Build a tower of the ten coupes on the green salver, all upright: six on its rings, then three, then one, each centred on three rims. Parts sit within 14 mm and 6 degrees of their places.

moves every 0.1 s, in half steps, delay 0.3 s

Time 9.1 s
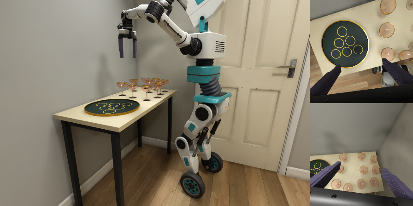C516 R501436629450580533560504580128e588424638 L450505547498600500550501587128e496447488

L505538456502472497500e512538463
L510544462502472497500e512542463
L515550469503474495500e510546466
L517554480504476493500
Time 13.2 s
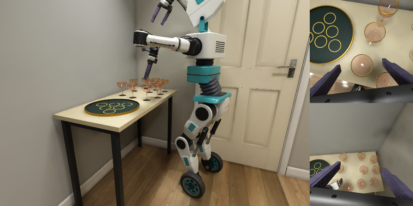C516 R501436629450580533560504580128e588424638 L478547579469595502506500600118e475479507

L500514500
hold
hold
hold
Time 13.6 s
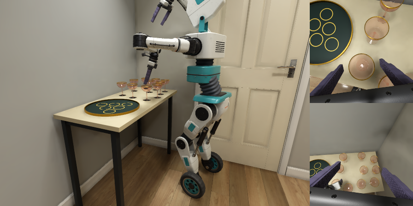C516 R501436629450580533560504580128e588424638 L478555579469595502506500600112e475482507

L500530500
L502558501499498497500e496516510
L502556501
L500536500500500500500
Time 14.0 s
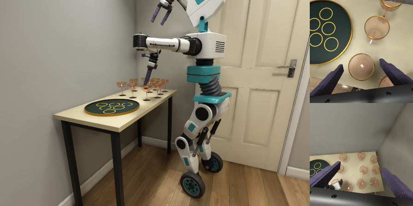C516 R501436629450580533560504580128e588424638 L478556579469595502506500600112e475482507

L500518500
hold
hold
hold
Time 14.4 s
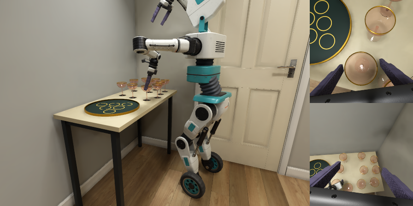C516 R501436629450580533560504580128e588424638 L478566579470595501506501600112e474485509

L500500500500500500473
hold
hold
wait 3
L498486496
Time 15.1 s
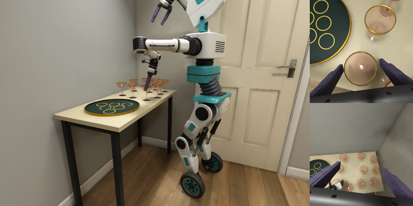C516 R501436629450580533560504580128e588424638 L478567579470595501506500600100e474486509

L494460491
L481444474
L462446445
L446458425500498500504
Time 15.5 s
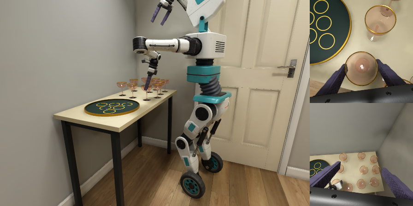C516 R501436629450580533560504580128e588424638 L478566579470595501506501600089e475485509

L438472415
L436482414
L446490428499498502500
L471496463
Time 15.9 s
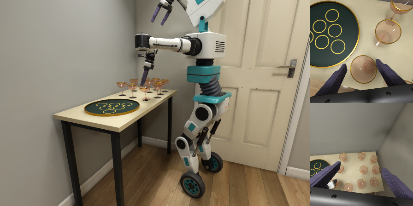C516 R501436629450580533559504580128e588424638 L468554566470595502505500600085e483484488

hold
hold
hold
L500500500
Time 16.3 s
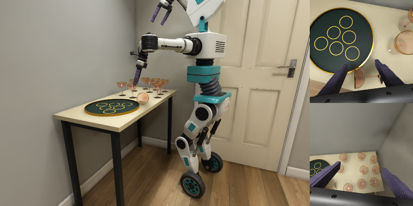C516 R501436629450580533560504580128e588424638 L460552554470595502505499600084e490485478

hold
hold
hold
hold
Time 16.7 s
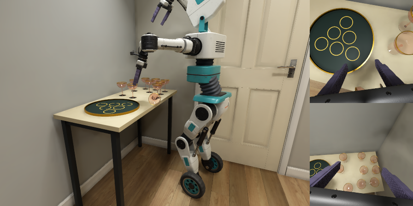C516 R501436629450580533560504580128e588424638 L459552554469595501504500600084e489485479

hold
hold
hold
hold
